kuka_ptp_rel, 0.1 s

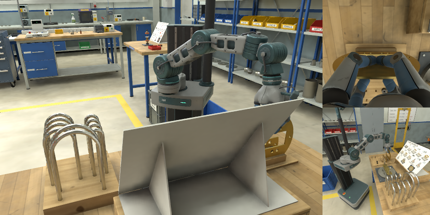R joints -10 -54 52 48 12 71 145, 497 516 144, 13 11 -99, -4 -99 -12, 5, tips 0 -11 157, 11 0 156, 0 13 156, -13 0 157. Torso joints 578. Base. Camera 1393 470 561, -86 -35 -37, -37 93 -2

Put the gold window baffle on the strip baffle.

GRIP(0.0)
